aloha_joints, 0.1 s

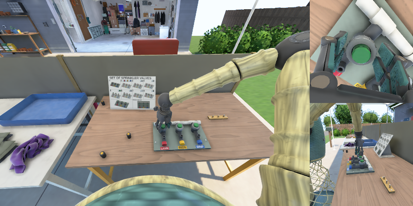R joints 121 30 49 126 -80 -55 54, 565 -61 77, 0 1 -100, 48 -88 -1, 61. Torso joints 608. Base. Head 0 41. Camera 135 -1 665, 76 -1 -65, -1 -100 0
[2.108, 0.519, 0.853, 2.193, -1.394, -0.966, 0.949, 0.54, 0.608, 0.000, 0.000, 0.000, -0.007, 0.713]

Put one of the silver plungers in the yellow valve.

[2.113, 0.523, 0.860, 2.195, -1.386, -0.974, 0.948, 0.54, 0.609, 0.000, 0.000, 0.000, -0.007, 0.713]
